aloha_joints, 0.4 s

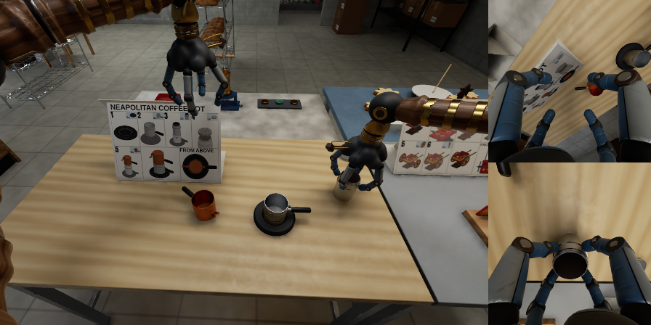R joints 59 101 -104 108 97 -73 90, 650 -340 92, 0 0 -100, 72 -69 0, 68, tips 0 -42 179, 45 0 179, 0 46 179, -45 0 179. L joints 38 108 -84 86 -72 97 -40, 740 179 332, 0 0 -100, 0 -100 0, 100, tips 0 60 179, 59 0 179, 0 -59 179, -59 0 179. Torso joints 293. Base. Camera 120 3 680, 71 4 -70, 5 -100 0
[0.658, 1.890, -1.466, 1.494, -1.261, 1.693, -0.699, 0.51, 0.000, 0.060, 0.179, 0.059, 0.000, 0.179, 0.000, -0.059, 0.179, -0.059, 0.000, 0.179, 1.036, 1.771, -1.809, 1.886, 1.688, -1.278, 1.570, 0.35, 0.000, -0.042, 0.179, 0.045, 0.000, 0.179, 0.000, 0.046, 0.179, -0.045, 0.000, 0.179, 0.293, 0.000, 0.000, 0.000]

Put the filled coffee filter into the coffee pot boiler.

[0.657, 1.890, -1.466, 1.493, -1.261, 1.694, -0.699, 0.51, 0.000, 0.060, 0.179, 0.060, 0.000, 0.179, 0.000, -0.060, 0.179, -0.060, 0.000, 0.179, 1.036, 1.771, -1.808, 1.886, 1.688, -1.278, 1.570, 0.25, 0.000, -0.027, 0.173, 0.025, 0.000, 0.172, 0.000, 0.025, 0.172, -0.026, 0.000, 0.172, 0.293, 0.000, 0.000, 0.000]
